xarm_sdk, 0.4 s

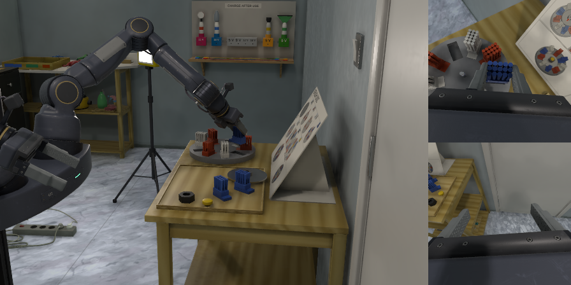R 375 -305 248, 82 27 -50, 31 -95 0, 110. L 555 534 116, 37 62 -69, 86 -51 0, 40. Base. Camera 879 -1098 591, -24 92 -30, 97 25 0
right.set_servo_cartesian([374.6, -305.4, 247.6, -179.5, -59.8, 17.7])
right.set_gripper_position(850)
left.set_servo_cartesian([554.5, 534.4, 116.2, -179.9, -46.1, 59.2])
left.set_gripper_position(310)
base.move(0.0, 0.0, 0.0)

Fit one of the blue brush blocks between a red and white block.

right.set_servo_cartesian([374.3, -305.5, 247.8, -179.5, -59.8, 17.7])
left.set_servo_cartesian([556.7, 539.0, 81.0, -179.9, -45.9, 58.5])
left.set_gripper_position(238)
base.move(-0.1, 0.2, 0.0)
